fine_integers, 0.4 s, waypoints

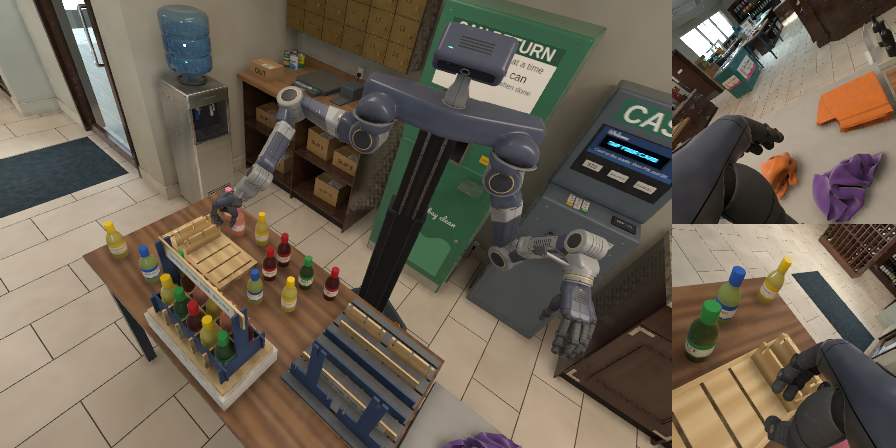R 328 -591 188, 7 2 -100, 14 -99 -1, 22, tips 15 28 124, 23 65 125, 6 65 126, -10 40 65, -22 40 59. L 424 409 347, 24 1 -97, -97 -4 -24, 96, tips 15 12 123, 21 -106 124, 4 -106 125, -13 -107 122, -28 -104 102. Base. Camera 1028 -67 1013, -72 -14 -67, -33 93 15
32799,-59142,18839,-31168,-2181,-1100,2249,1508,2782,12413,2345,6528,12534,636,6533,12553,-1003,4021,6537,-2193,3968,5875,42417,40914,34707,-21295,20495,-2503,9600,1505,1199,12309,2110,-10566,12423,398,-10620,12530,-1255,-10689,12155,-2814,-10437,10222,0,0,0

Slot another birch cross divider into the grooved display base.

35363,-44652,18745,-30836,-4802,-891,2218,1534,2832,12415,2343,6532,12533,633,6526,12556,-1004,4041,6615,-2093,3869,5979,42390,40929,34732,-21289,20490,-2506,9600,1501,1195,12310,2112,-10563,12425,398,-10616,12531,-1257,-10692,12153,-2815,-10435,10223,-1,-1,-2
